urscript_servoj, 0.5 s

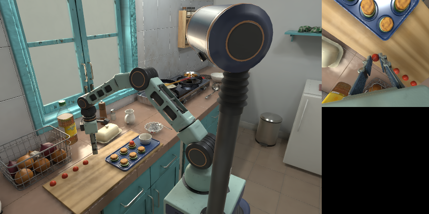R joints 2 45 13 77 -11 59 -40, 619 61 68, 0 0 -100, -80 60 0, 26. Torso joints 318. Base. Camera -209 618 750, 52 -74 -42, -82 -58 0
servoj([0.0338, 0.7913, 0.2238, 1.3484, -0.1880, 1.0253, -0.7057])
rq_move(207)
set_torso([0.318])
set_base([0.000, 0.000, 0.0000])

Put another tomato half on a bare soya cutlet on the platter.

servoj([0.1818, 0.5486, 0.2358, 1.7185, -0.1580, 0.8977, -0.8095])
